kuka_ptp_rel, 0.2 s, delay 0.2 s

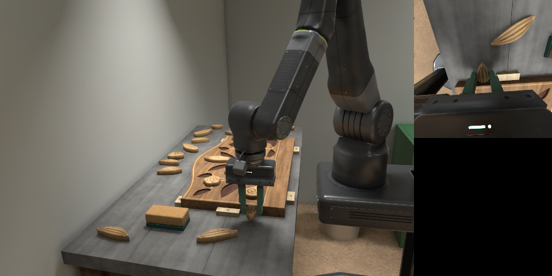R joints -54 33 110 0 37 -36, 331 262 839, 0 0 -100, 100 0 0, 29. Torso joints 412. Base. Camera 213 954 1259, 29 -90 -32, -96 -28 -7

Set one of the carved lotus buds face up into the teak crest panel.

PTP_REL {A1 4.84, A2 -1.13, A3 -0.61, A4 0.00, A5 1.71, A6 2.72}
GRIP(18.7)
